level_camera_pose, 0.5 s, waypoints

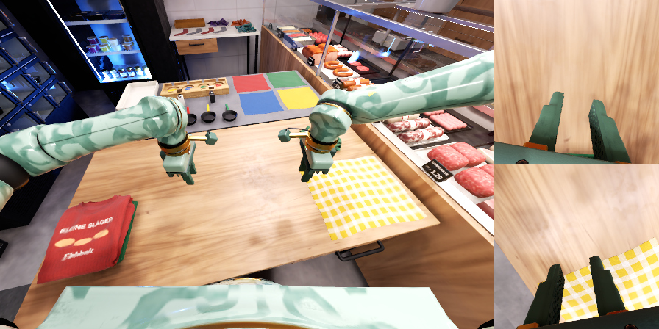R 171 405 286, -1 100 0, 0 0 100, 28. L -169 411 281, 1 100 -1, 1 -2 -100, 28. Base. Head 0 52. Camera 1423, 0 78 62, 100 0 0
R543601322499600500500500600028 L458603320501600499501498400028 B500500500 E500500

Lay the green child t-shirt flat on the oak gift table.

R543601321499600500500500600028 L458603320501600499501499400028 B533416477 E501500
